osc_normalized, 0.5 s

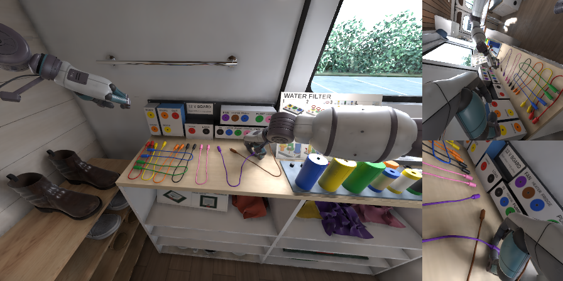R 780 -212 0, 13 -24 -96, 89 45 1, 1, tips 24 42 133, 28 72 134, 9 56 78. L 756 336 255, 65 -6 -76, 8 100 0, 14, tips 24 -34 133, 26 -83 135, 9 -54 93. Base. Head 0 35. Camera 263 0 452, 81 0 -58, 0 -100 0

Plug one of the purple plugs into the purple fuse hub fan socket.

[0.011, -0.017, 0.021, -0.456, -0.232, -0.002, 1.00, 0.000, 0.000, 0.000, 0.000, 0.000, 0.000, 0.000, 0.000, 0.000, 0.000, 0.000, 0.000, 0.000, 0.000, 0.000, 0.77, 0.000, 0.000, 0.000, 0.000, 0.000, 0.000, 0.000, 0.000, 0.000, 0.000, 0.000, 0.000, 0.000, 0.000]
